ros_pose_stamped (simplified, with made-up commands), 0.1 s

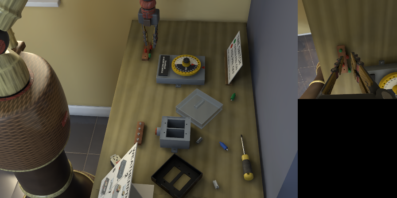R 453 559 919, 0 0 -100, 100 -6 0, 26. Base. Camera 699 -813 2055, -13 66 -74, 99 14 -5
pose: {position: {x: 0.4529, y: 0.5594, z: 0.9190}, orientation: {x: -0.727, y: -0.687, z: -0.002, w: 0.001}}
gripper: {position: 0.0261}
base: {forward: 0.0000, left: 0.0000, turn_left: 0.000}

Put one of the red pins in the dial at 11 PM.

pose: {position: {x: 0.4542, y: 0.5573, z: 0.9100}, orientation: {x: -0.727, y: -0.686, z: -0.003, w: 0.001}}
base: {forward: 0.0001, left: 0.0000, turn_left: 0.000}
